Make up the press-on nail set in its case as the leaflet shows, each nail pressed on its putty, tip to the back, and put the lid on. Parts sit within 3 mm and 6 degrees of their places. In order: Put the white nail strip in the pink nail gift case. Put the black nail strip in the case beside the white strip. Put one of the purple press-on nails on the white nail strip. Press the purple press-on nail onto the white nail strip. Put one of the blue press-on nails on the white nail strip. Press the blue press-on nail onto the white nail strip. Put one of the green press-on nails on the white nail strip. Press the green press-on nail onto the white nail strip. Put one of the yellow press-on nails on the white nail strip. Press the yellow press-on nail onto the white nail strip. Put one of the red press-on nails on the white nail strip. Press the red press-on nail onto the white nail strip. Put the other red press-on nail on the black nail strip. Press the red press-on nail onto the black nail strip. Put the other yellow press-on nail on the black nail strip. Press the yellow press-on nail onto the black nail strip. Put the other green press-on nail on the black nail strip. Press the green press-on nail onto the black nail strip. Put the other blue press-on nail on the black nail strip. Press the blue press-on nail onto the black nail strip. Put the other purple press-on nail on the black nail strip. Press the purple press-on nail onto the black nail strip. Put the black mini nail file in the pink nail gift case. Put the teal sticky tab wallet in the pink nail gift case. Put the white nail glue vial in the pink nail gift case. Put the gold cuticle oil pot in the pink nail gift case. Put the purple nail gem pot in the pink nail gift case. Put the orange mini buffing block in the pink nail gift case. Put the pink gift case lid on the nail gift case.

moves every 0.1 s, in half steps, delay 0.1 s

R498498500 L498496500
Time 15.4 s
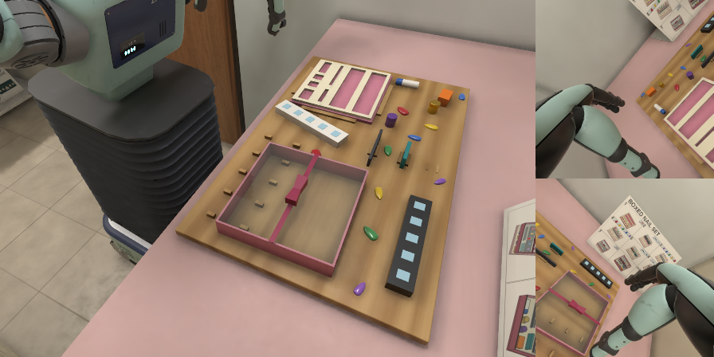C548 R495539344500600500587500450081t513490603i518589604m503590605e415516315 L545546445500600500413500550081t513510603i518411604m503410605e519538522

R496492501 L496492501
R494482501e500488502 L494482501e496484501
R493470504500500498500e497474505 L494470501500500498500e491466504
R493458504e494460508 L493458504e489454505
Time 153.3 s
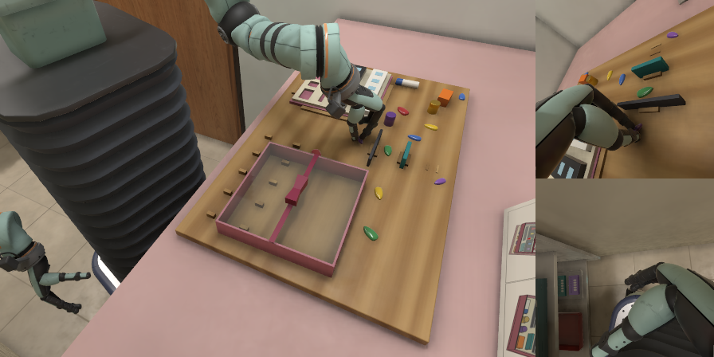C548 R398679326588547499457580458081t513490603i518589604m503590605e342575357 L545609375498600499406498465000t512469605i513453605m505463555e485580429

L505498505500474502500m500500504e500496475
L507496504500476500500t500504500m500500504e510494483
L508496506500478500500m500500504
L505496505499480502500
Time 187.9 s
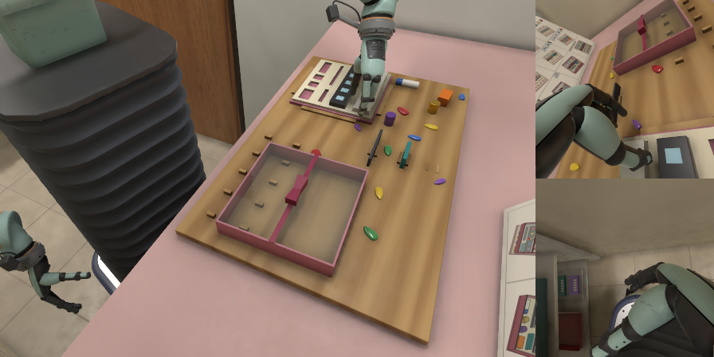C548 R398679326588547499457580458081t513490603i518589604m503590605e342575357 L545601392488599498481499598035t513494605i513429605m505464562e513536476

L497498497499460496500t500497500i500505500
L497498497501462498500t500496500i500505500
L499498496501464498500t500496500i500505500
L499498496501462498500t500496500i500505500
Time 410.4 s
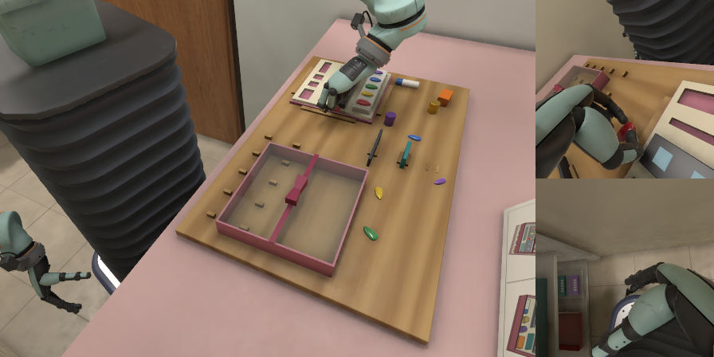C548 R398679326588547499457580458081t513490603i518589604m503590605e342575356 L533606393488598514574499567007t516475591i515450592m506462553e522538457

L503496514500496500500
L503496514500496500500
L505498513500496500500
L505498513
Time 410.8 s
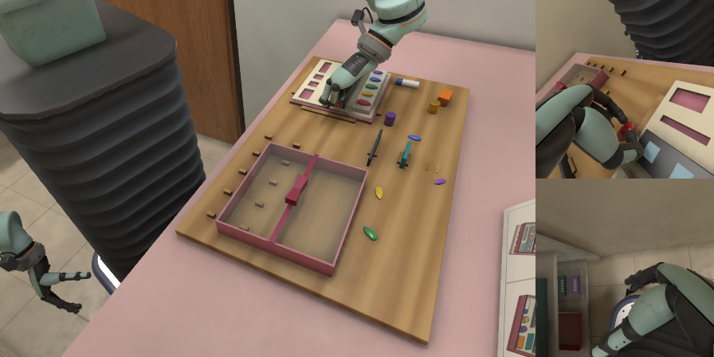C548 R398679326588547499457580458081t513490603i518589604m503590605e342575356 L534606396488598514572499570007t516475591i515450592m506462553e522537460

L503496514502496500500
L503496514
L505498511500496500500
L505498511500496500500
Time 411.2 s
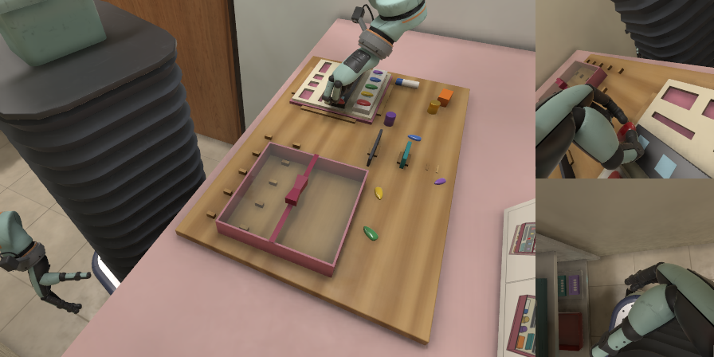C548 R398679326588547499457580458081t513490603i518589604m503590605e342575356 L536606399488598514570499572007t516475591i515450592m506462553e521536462

L505496511500496500500
L505496511500496500500t499491496
L503498514500496500500
L503498514500496500500
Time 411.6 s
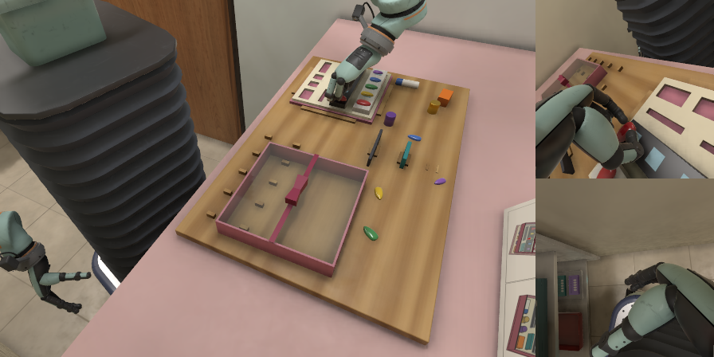C548 R398679326588547499457580458081t513490603i518589604m503590605e342575356 L537606402487598514567499574007t515475591i515450592m506462553e521535464

L505496511500496500500
L505496511500496500500
L503498512500496500500
L503498514500496500500
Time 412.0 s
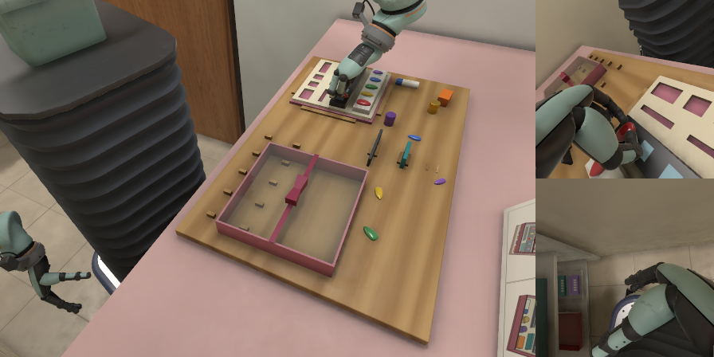C548 R398679326588547499457580458081t513490603i518589604m503590605e342575356 L538606405486598513565499576007t515475591i515450592m506462553e520534465

L505496513500496500500
L505496511500496500500
L503496512500496500500
L503496512500496500500
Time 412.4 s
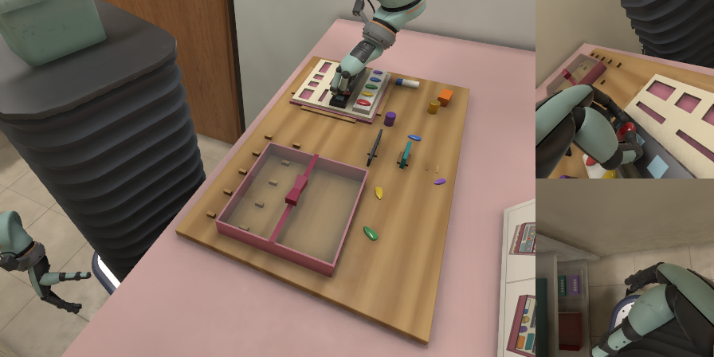C548 R398679326588547499457580458081t513490603i518589604m503590605e342575356 L539606407486598512562499578007t515475591i515450592m506462553e519533467

L505498511500496500500
L505498511500496500500
L505496511500496500500
hold
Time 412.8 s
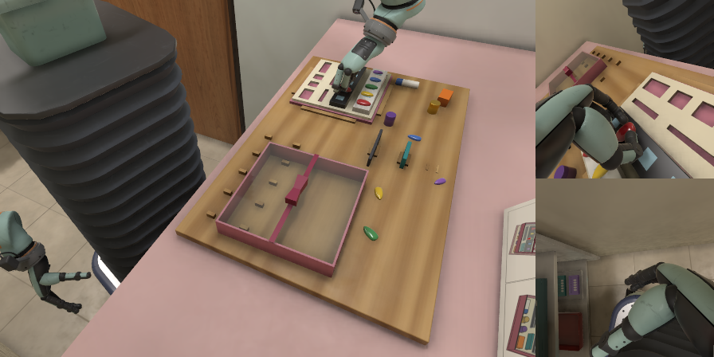C548 R398679326588547499457580458081t513490603i518589604m503590605e342575356 L540606410485598512560500580007t515475591i515450592m506462553e519533469

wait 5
L498498499
hold
hold
hold
L501496504500498500500
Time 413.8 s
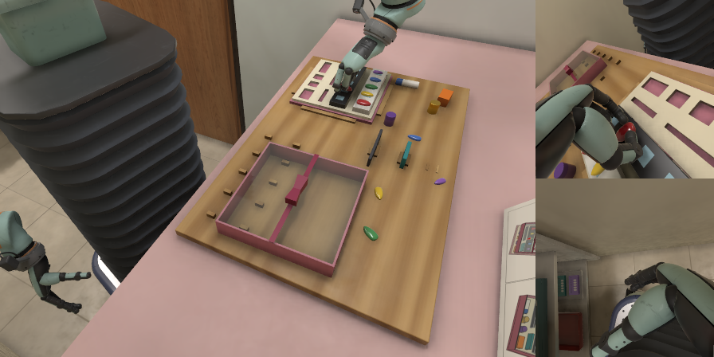C548 R398679326588547499457580458081t513490603i518589604m503590605e342575356 L541606410485598512560499580007t515475591i515450592m506462553e519533469

L504496509500496500500
L505496511
L505496511500496500500
L503498512
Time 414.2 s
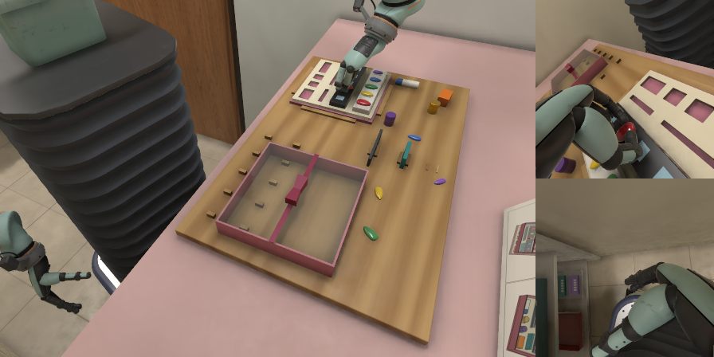C548 R398679326588547499457580458081t513490603i518589604m503590605e342575356 L542606412485598511559500581007t515475591i515450592m506462553e518532470

L503498512500496500500
L505496511
L505496511500496500500
L505496511500496500500
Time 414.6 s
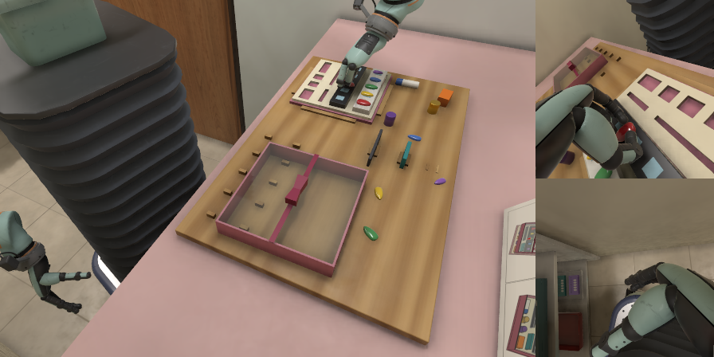C548 R398679326588547499457580458081t513490603i518589604m503590605e342575356 L543606415484598511556500583007t515475591i515450592m506462553e517532471

L503496512500496498500
L503498512500496500500
L503498512500496500500
L505496511500496500500
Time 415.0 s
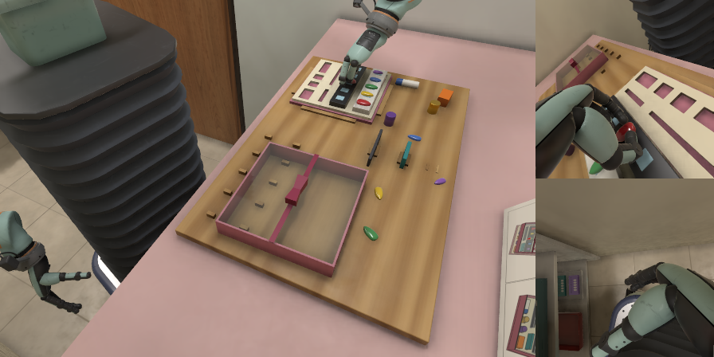C548 R398679326588547499457580458081t513490603i518589604m503590605e342575356 L544606418484598510553500585007t515475591i515450592m506462553e517531473

L505496511502496500500
L505498511502496500500
L505498513500496500500
L503496514500496500500e501490506
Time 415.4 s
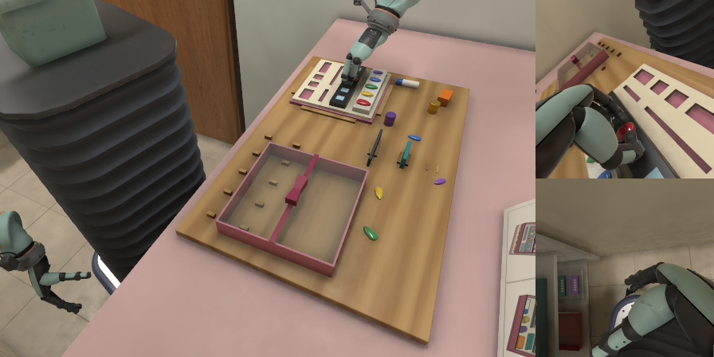C548 R398679326588547499457580458081t513490603i518589604m503590605e342575356 L546606421484598510550500586007t515475591i515450592m506462553e516530474

L503496512500496500500
L505496511500496500500
L505496511500496500500
L503496512500496500500
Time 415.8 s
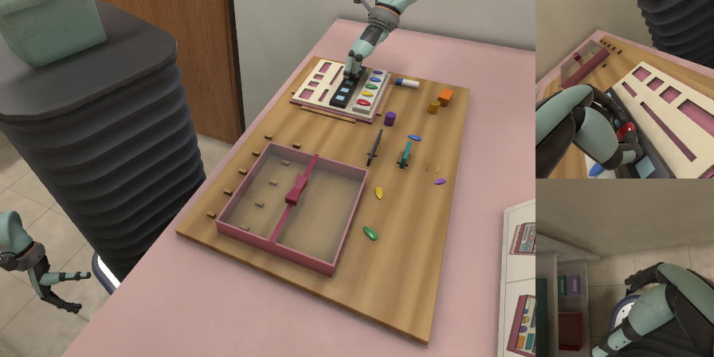C548 R398679326588547499457580458081t513490603i518589604m503590605e342575357 L547606423483598509548500588007t515475591i515450592m506462553e516529475

L505496513500496500500
L505498513500496500500
L505498511500496500500
L505496511500496500500
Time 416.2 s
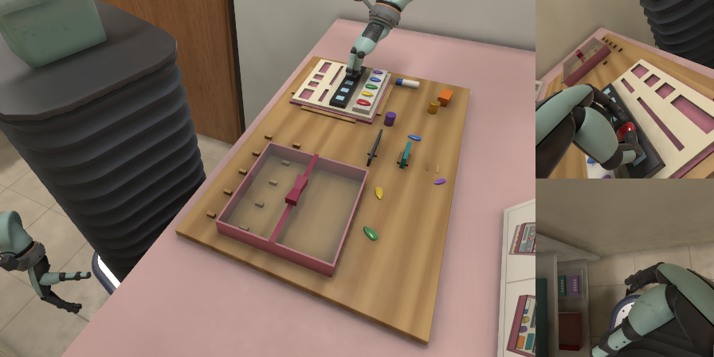C548 R398679326588547499457580458081t513490603i518589604m503590605e342575357 L548606426483598509545500589007t515475591i515450592m506462553e516529476

L505496511500496500500
L503496512500496498500
L503496512501496498500
L503496512502496500500
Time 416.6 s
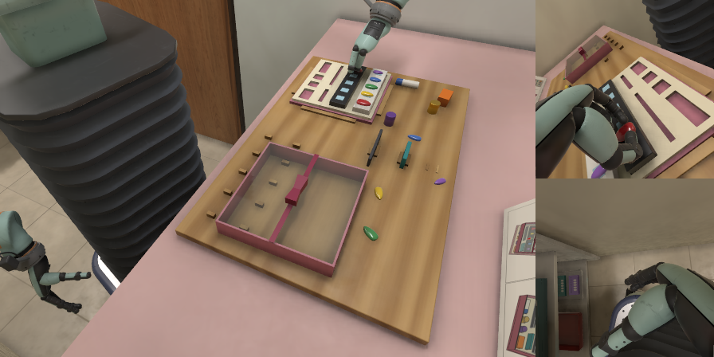C548 R398679326588547499457580458081t513490603i518589604m503590605e342575357 L549606429483598508542500591007t515475591i515450592m506462553e515528477

L505498511500496500500
L504498509
L501498506500498500500
hold
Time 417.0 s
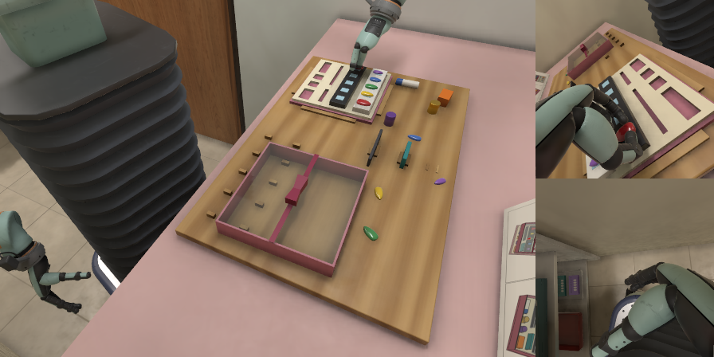C548 R398679326588547499457580458081t513490603i518589604m503590605e342575357 L550606431483598508540500591007t515475591i515450592m506462553e514528478

hold
hold
hold
L500498498500502500500
hold
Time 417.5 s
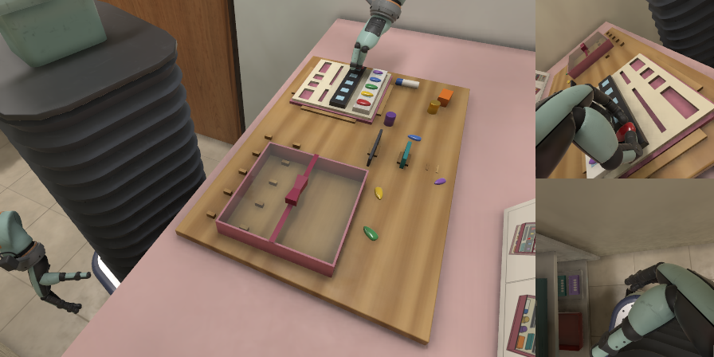C548 R398679326588547499457580458081t513490603i518589604m503590605e342575357 L550606432483598508540500591007t515475591i515450592m506462553e515528477

L498498499500502500500
L498498500500504500500
L500500500500504500500
L500500498500504500500
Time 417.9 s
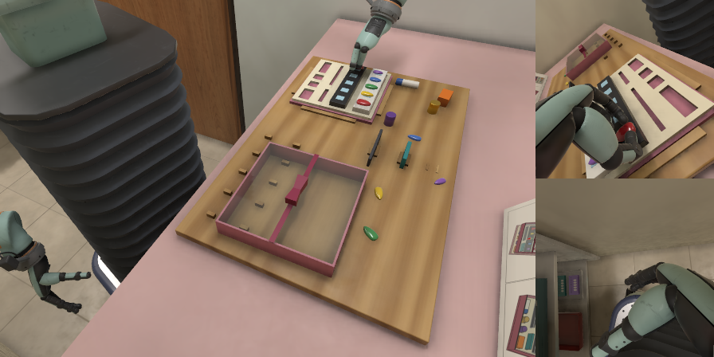C548 R398679326588547499457580458081t513490603i518589604m503590605e342575357 L550607432483598508542500591007t515475591i515450592m506462553e515529477

L498500499
L498502500
L498502500500502500500
hold
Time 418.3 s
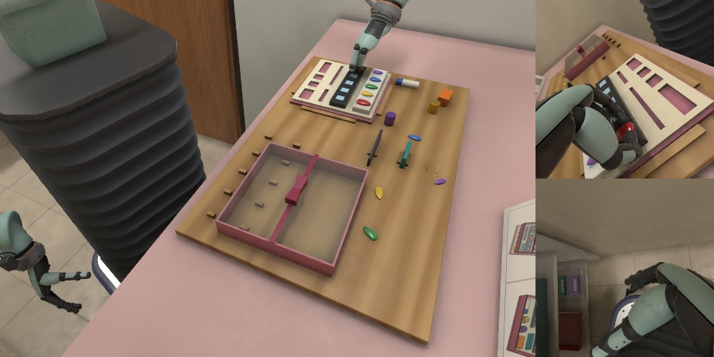C548 R398679326588547499457580458081t513490603i518589604m503590605e342575357 L550607432483598508544500590007t515475591i515449592m506462553e515529476

hold
Lt500494497i502507496
Lt500498499i501502499
Lt500501500i500499500
L498500499i499498500
Lt500503500i499498500
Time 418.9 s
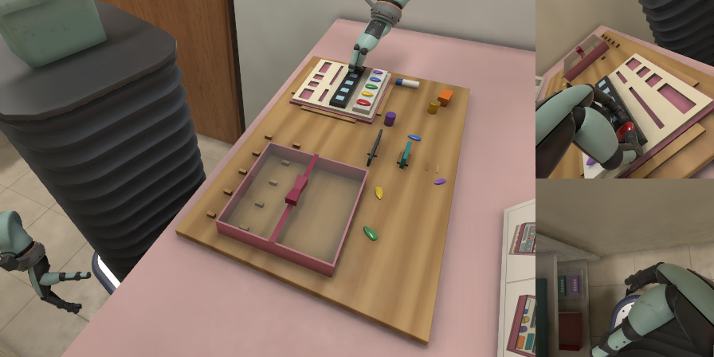C548 R398679326588547499457580458081t513490603i518589604m503590605e342575357 L550608432483598508544500590008t515476590i515448591m506462553e515530476

Lt499504501i499497500
L500498498t499507501i499493500m500500501
Li499492500m500501505
Lt499505500m500502506
Lm500501506
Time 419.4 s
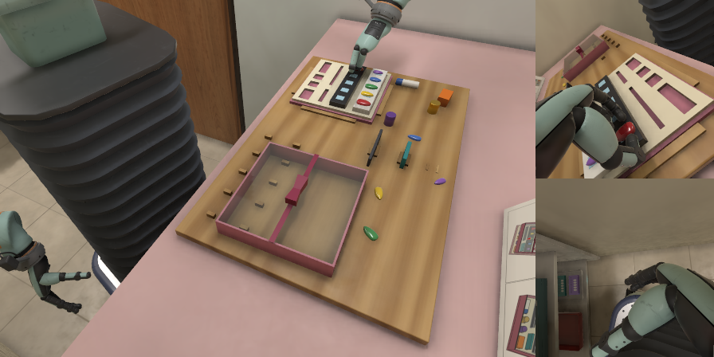C548 R398679326588547499457580458081t513490603i518589604m503590605e342575357 L550608431483598508544500590016t514481590i514442591m506463556e515530476

Lt499500500i500499500m500500506
Lt500498500i500502500m500500503
Lt500494499i501506498m500500499
Lt500491498i501509497
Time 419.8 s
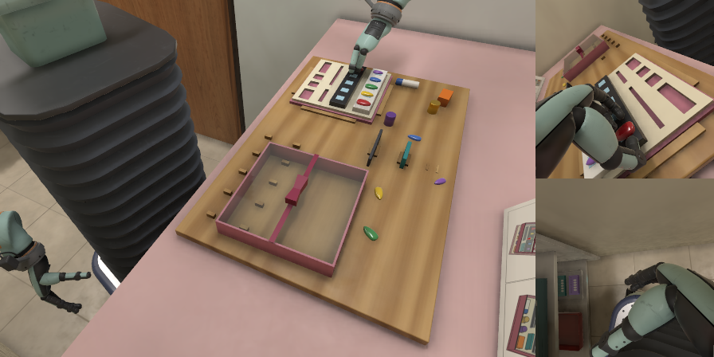C548 R398679326588547499457580458081t513490603i518589604m503590605e342575357 L550608432483598508544500590016t514481590i514442591m506464562e515530476

Lt501492498i501507498m500500497
L498494499t500502501i499496502m499500502
L498488499t500505502i499493503
L500478500m500500502
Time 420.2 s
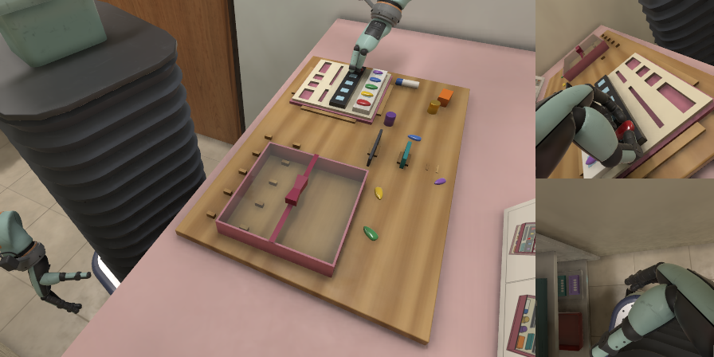C548 R398679326588547499457580458081t513490603i518589604m503590605e342575357 L550607432483598508544500590009t514476589i515445590m505464560e515529476

L502472501m500500501
L512478506502500500500
L521490510504500499500
L525496511i500501500
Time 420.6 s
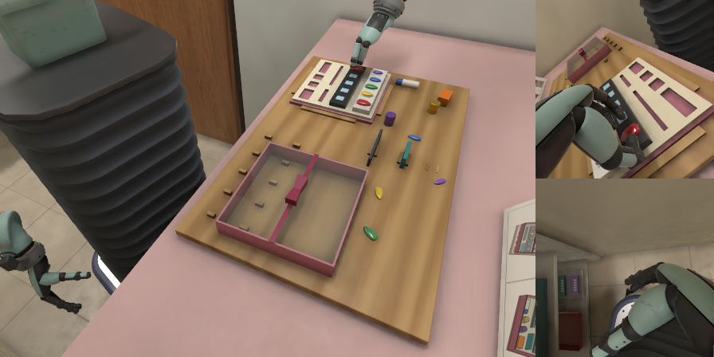C548 R398679326588547499457580458081t513490603i518589604m503590605e342575357 L552603433483598509544499590015t514480591i514441592m505464562e516527476

L523496509504500499500
L513496505
L504496501
L500496498500500498500
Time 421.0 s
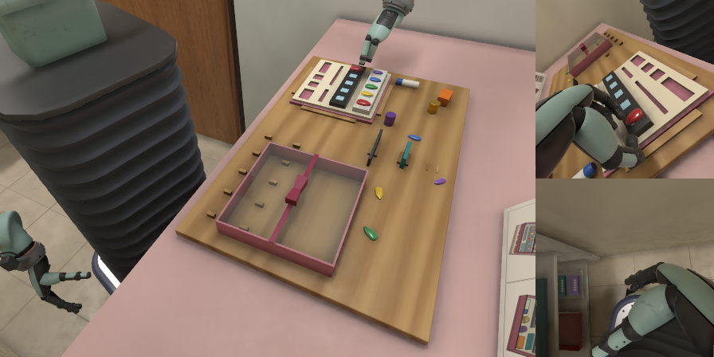C548 R398679326588547499457580458081t513490603i518589604m503590605e342575357 L557603435484598511544497590014t514480591i514442592m505464562e517528474

hold
hold
L489498496500498500500
L482498492498498500500
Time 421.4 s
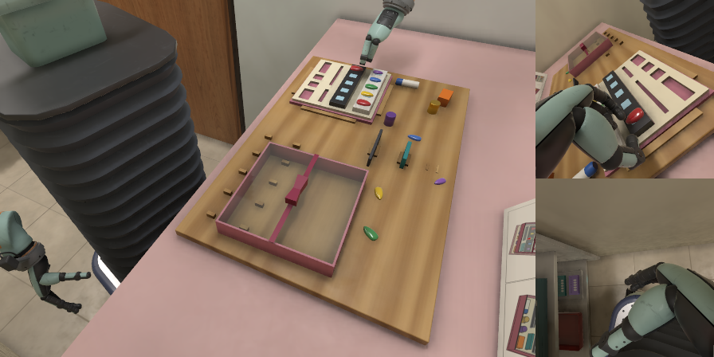C548 R398679326588547499457580458081t513490603i518589604m503590605e342575357 L556603434484598511544497590014t514480591i514442592m505464562e517528475

L477496491498498500500
L477496491499498502500
L480500492499498502500
L484504491498498500500
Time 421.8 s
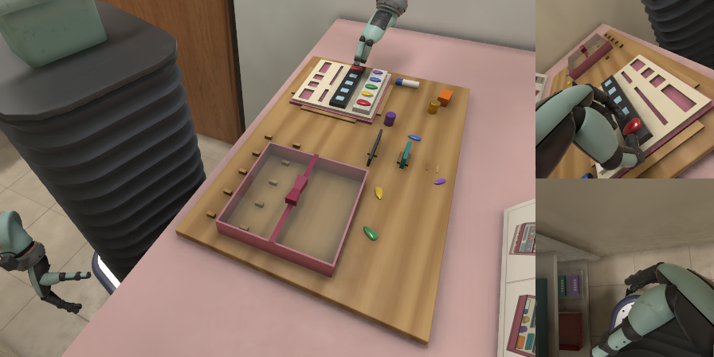C548 R398679326588547499457580458081t513490603i518589604m503590605e342575357 L552603433483598509543499590014t514480591i514442592m505464562e515527477

L488512494
L495516497
L498514499
L498508499
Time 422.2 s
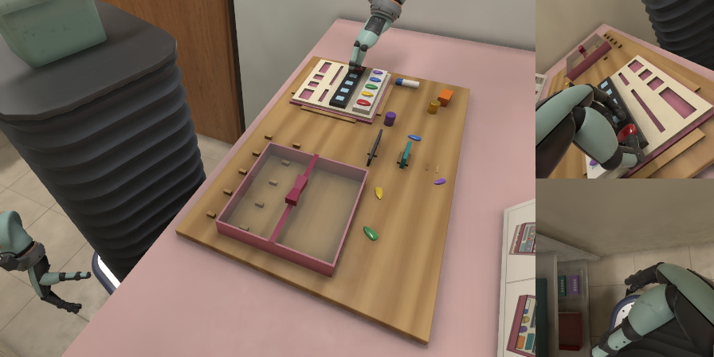C548 R398679326588547499457580458081t513490603i518589604m503590605e342575357 L550607432483598508542500591014t514480591i514442592m505464562e514529477

hold
L500498500
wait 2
Lt500497500i500503500
Lt500495500i500505500
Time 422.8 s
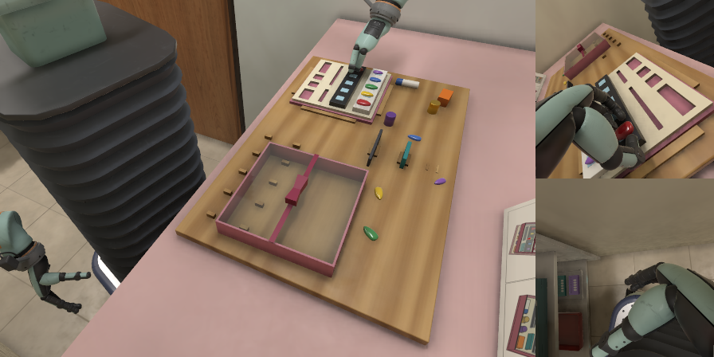C548 R398679326588547499457580458081t513490603i518589604m503590605e342575357 L550608432483598508542500591014t514480591i514442592m505464562e514529477

hold
Li501505500
Li501505500
Lt501498500i501505500
